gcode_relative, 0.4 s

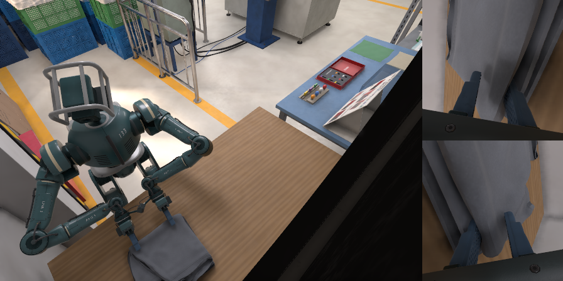R 455 -125 858, 84 -5 -55, 55 -1 84, 32. L 455 49 860, 84 -3 -55, -55 2 -84, 32. Base. Camera 942 -27 1945, -54 36 -76, 60 80 -5

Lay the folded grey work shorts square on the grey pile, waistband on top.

T1 G91 G1 X-19.1 Y-0.1 Z1.4 A-0.1 B1.2 C-0.1 S35.1
T2 G91 G1 X-19.2 Y-0.6 Z0.7 A0.3 B0.9 C-0.1 S34.6
